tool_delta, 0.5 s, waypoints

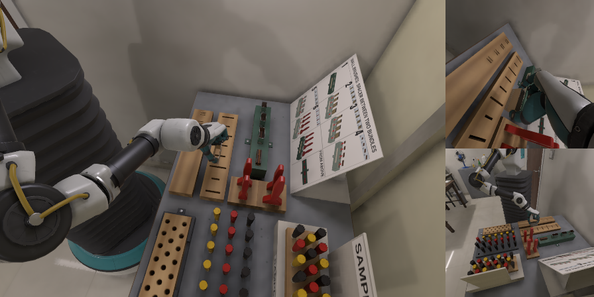R -2 616 435, 36 93 -7, 18 0 98, 35, tips 15 12 124, 15 80 125, 6 45 63, -10 42 57, -22 41 52. Base. Camera 704, 2 81 58, 100 -3 0

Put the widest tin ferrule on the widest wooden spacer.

R395533544500500501485t501518498i502482497m500500500r499501499l501499500 B500500501
